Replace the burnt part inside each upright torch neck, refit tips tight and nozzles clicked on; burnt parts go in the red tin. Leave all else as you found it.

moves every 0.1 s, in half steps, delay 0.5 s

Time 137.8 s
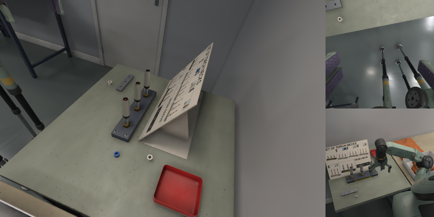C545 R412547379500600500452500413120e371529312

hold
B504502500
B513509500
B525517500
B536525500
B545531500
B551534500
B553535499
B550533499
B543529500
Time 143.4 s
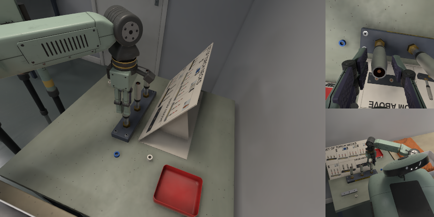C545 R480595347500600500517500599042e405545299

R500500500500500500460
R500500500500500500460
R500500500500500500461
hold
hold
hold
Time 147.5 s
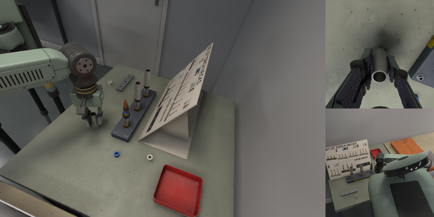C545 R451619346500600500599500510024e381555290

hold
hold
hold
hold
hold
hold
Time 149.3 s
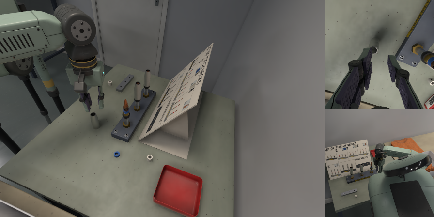C545 R457592346500600500599500513028e385544294

R554498501500494500500
R537516501499494498500
R520524502499494498500
R508520500e508516494
R502512501501498498500
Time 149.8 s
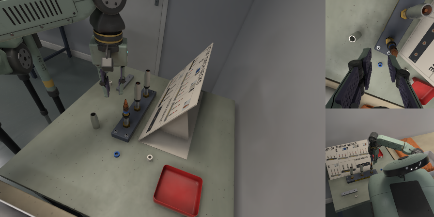C545 R475577347499600500599501517028e401537301

hold
hold
hold
R500520500
R500538500
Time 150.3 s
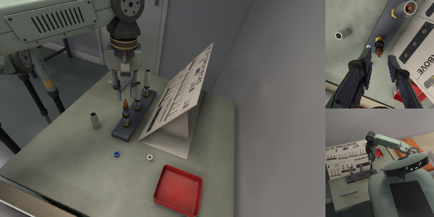C545 R480581347500600500598500521028e405540302

R501544498
R499538498
R498526499
R500516500
R500510500
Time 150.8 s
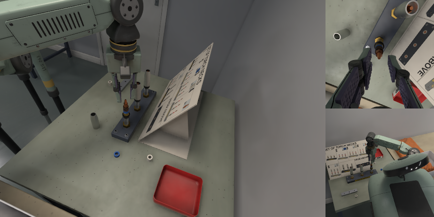C545 R480585347500600500598500521028e405542301

R500504500
hold
R500498500500500500472
hold
hold
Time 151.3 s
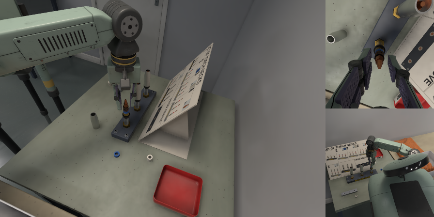C545 R480592347500600500598500521028e405544299

hold
hold
hold
hold
hold
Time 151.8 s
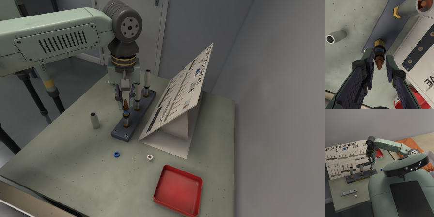C545 R480591347500600500598500521013e405544299

hold
R500500500
hold
hold
R500500500500456500500
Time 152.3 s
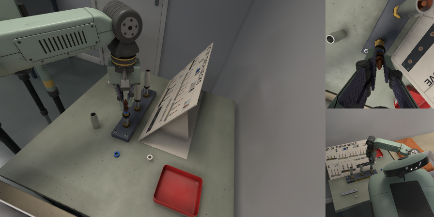C545 R480591347500600500598500521011e405544299

R500500500500412500500
R500500500500392500500
R500500500500388500500
R500500500500388500500
R500500500500388500500e507518496
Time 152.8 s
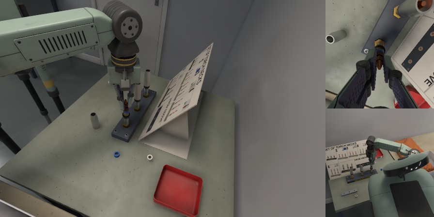C545 R480591347500600500595500530010e405545299

R500500500500390500500e502502501
R500500500500390500500e498492501
R500500500500390500500
R501500498501390498500e498498499
R502500499501390498500
